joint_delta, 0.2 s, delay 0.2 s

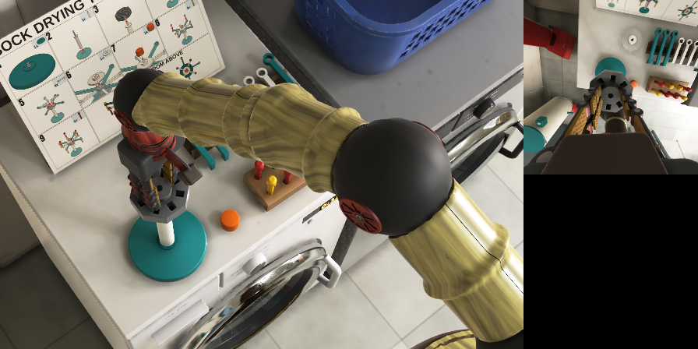R joints 0 22 29 80 0 49 2, 660 -1 283, 0 0 -100, -4 -100 0, 37. Torso joints 410. Base. Camera 253 343 1496, 22 -35 -91, -78 -62 5

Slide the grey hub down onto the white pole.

R500529518495500459500490 B500500500
